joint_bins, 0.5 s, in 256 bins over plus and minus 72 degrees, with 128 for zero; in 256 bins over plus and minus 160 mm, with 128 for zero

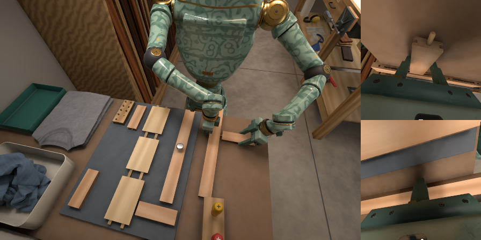R joints 87 -3 -107 70 109 -85 11, 469 55 817, 0 -1 -100, -100 1 0, 0. L joints 48 51 -55 92 113 -79 -42, 473 217 820, 0 -56 -83, 100 0 0, 50. Torso joints 314. Base. Camera 966 70 1569, -57 -17 -80, -24 97 -3

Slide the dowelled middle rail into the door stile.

128 128 128 128 128 129 128 0 128 128 128 128 129 128 127 166 128 128 128 128
